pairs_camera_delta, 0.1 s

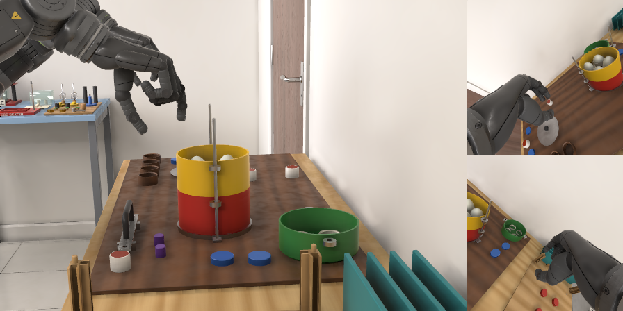R -107 -54 887, 27 92 29, 93 -32 18, 28, tips 15 17 124, 15 77 126, 7 44 74, -10 40 66, -22 39 59. L -210 -185 1430, 28 94 20, -96 25 15, 25, tips 15 -27 125, 23 -66 125, 7 -67 125, -10 -40 66, -22 -39 59. Base. Camera 456, -2 -97 -24

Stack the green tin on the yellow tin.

R: position x=-1 y=+0 z=-1 rotation rx=+0.0 ry=+0.0 rz=-0.1 grip=+1 thumb thumb_x=+0 thumb_y=+0 thumb_z=+0 middle middle_x=+0 middle_y=+0 middle_z=+0 ring ring_x=+0 ring_y=+0 ring_z=+0 little little_x=+0 little_y=+0 little_z=+0 | L: position x=-1 y=-1 z=-1 rotation rx=-0.1 ry=+0.0 rz=-0.1 thumb thumb_x=+0 thumb_y=+0 thumb_z=-1 index index_x=+0 index_y=+0 index_z=+0 middle middle_x=+0 middle_y=+0 middle_z=+0 ring ring_x=+0 ring_y=+0 ring_z=+0 little little_x=+0 little_y=+0 little_z=+0 | base forward=+0 left=-58 turn_left=-0.1
